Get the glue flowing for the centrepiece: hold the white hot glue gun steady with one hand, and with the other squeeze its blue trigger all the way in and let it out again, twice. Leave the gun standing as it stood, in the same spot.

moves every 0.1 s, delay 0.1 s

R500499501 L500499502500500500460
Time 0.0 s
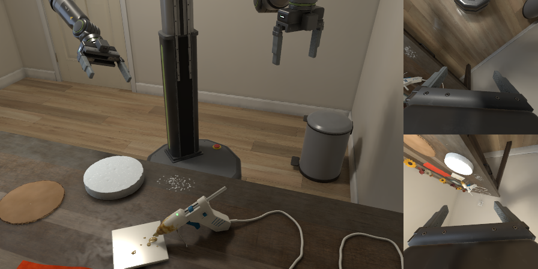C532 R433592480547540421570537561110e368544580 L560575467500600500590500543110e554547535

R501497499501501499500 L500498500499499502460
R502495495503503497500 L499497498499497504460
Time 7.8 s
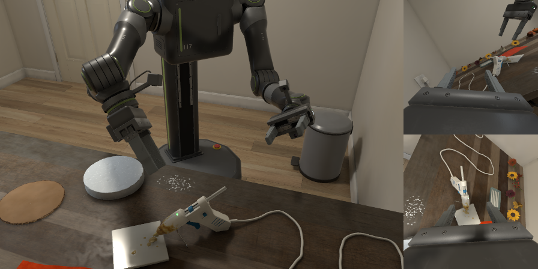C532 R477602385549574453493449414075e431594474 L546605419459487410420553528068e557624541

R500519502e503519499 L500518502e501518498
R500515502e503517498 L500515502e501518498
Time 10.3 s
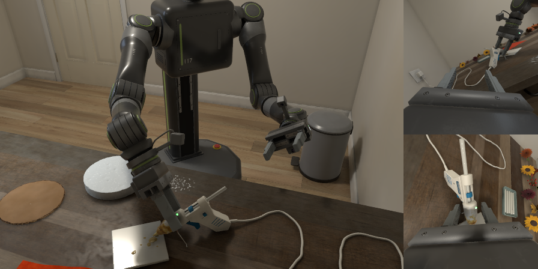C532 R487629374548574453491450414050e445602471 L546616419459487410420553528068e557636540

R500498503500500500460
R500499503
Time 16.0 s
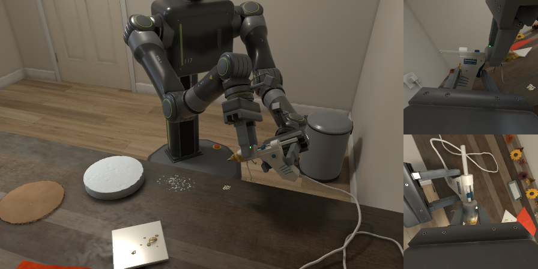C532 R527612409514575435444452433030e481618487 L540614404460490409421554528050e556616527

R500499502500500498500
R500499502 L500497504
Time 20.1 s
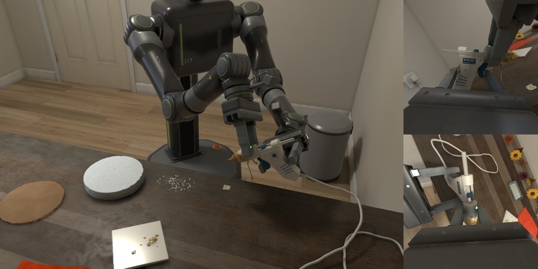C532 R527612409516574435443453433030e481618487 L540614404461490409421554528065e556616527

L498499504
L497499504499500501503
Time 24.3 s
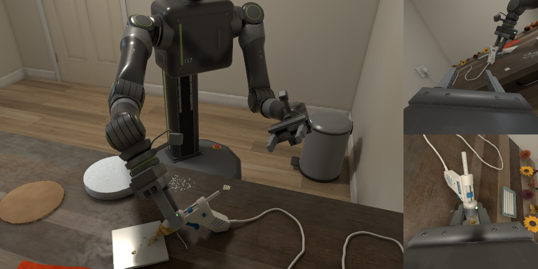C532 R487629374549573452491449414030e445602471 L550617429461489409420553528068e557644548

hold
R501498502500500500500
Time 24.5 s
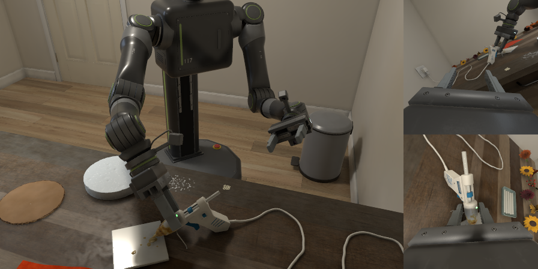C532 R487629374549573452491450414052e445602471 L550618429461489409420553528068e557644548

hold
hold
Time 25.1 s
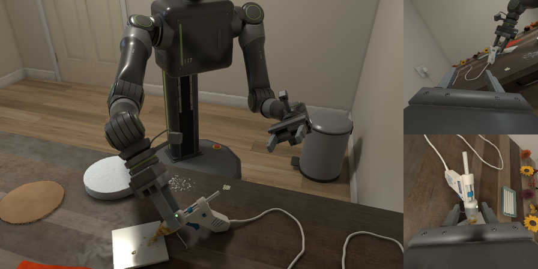C532 R486628375549573452491450414052e444602472 L550617429461489409420553528068e557644548

R487480515501500500523
R483473519 L500499502
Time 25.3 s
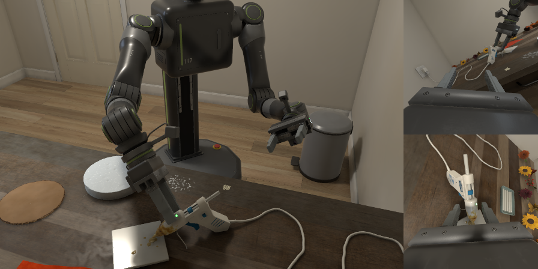C532 R484625377549573453491450414052e442604472 L550617429461489409420553528068e557644548

R481470521
R482471520
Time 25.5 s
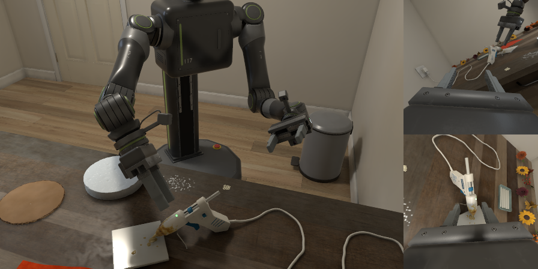C532 R480619381549573453491450414052e437606473 L550618429461489409420553528068e557644548

R485475517
R489482512
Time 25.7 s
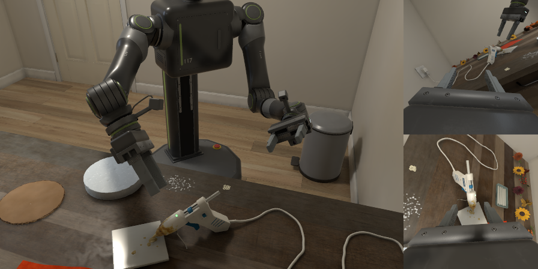C532 R476613385549573453491450414070e431606474 L550617429461489409420553528068e557644548

R494489508
R498494505
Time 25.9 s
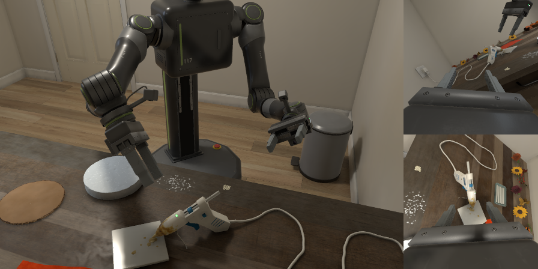C532 R473610387549573453491450414075e427606474 L550618429461489409420553528068e557644548

hold
hold
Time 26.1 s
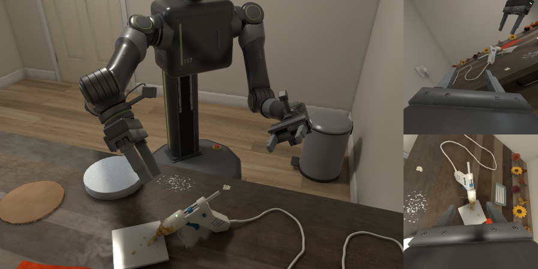C532 R473609387549573453491450414075e427605474 L550618429461489409420553528068e557644548

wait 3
R501498501
hold
R500498502
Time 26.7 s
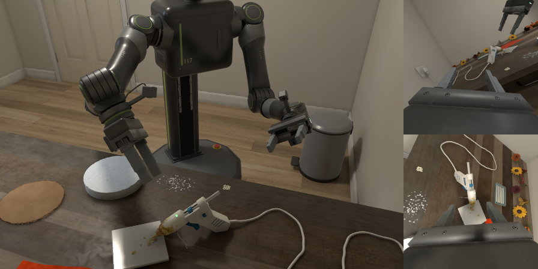C532 R474609387549573453491450414075e427605474 L550618429461489409420553528068e557644548

hold
hold
hold
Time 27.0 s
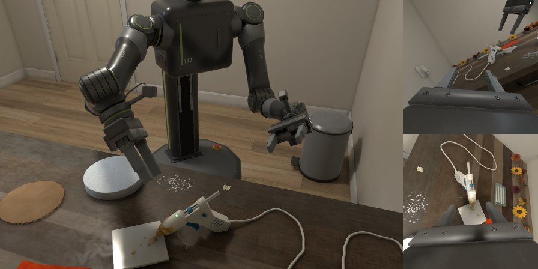C532 R473609387549573453491450414075e427605474 L550618429461489409420553528068e557644548

hold
hold
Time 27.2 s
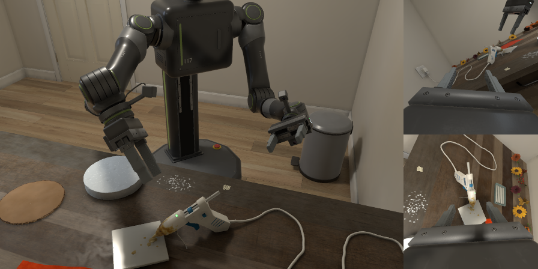C532 R473609387549573453491450414075e427605474 L550618429461489409420553528068e557644548

hold
hold
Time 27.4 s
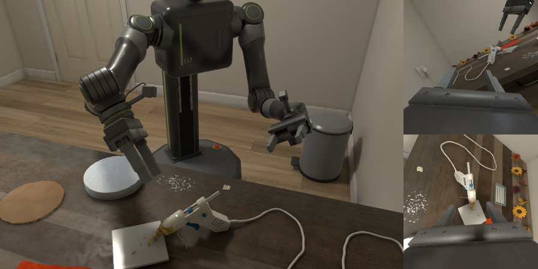C532 R473609387549573453491450414075e427605474 L550618429461489409420553528068e557644548

hold
hold
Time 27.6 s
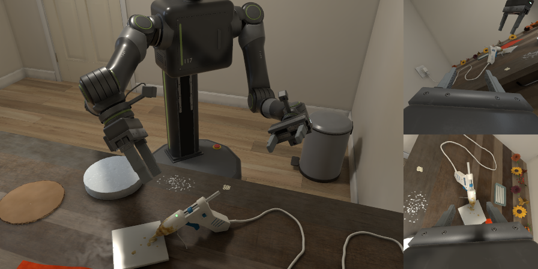C532 R473609387549573453491450414075e427605474 L550618429461489409420553528068e557644548

done
